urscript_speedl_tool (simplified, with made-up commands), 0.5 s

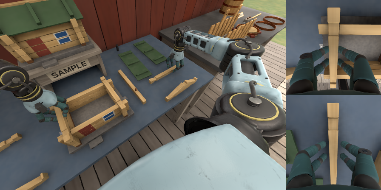R 206 508 591, 0 100 0, 59 0 -81, 34, tips 18 -25 131, 19 25 131, -19 25 131, -19 -25 131. L -346 421 205, 0 100 0, 81 0 58, 15, tips 19 16 130, 19 -15 130, -19 -15 130, -19 16 130. Base. Camera 1337, 0 82 58, 100 0 0

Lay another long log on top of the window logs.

right: speedl(in_tool([0.001, 0.000, 0.004, 0.00, 0.00, 0.00]), a=5)
right: rq_move(198)
right: set_thumb([0.000, 0.009, 0.000])
right: set_index([0.000, -0.011, -0.001])
right: set_middle([0.000, -0.011, -0.001])
right: set_ring([0.000, 0.011, -0.001])
left: speedl(in_tool([0.000, 0.002, 0.006, 0.00, 0.00, 0.00]), a=5)
left: rq_move(254)
left: set_thumb([0.000, 0.024, 0.016])
left: set_index([-0.001, -0.036, 0.036])
left: set_middle([-0.001, -0.035, 0.035])
left: set_ring([-0.001, 0.035, 0.032])
set_base([0.000, 0.000, 0.000])
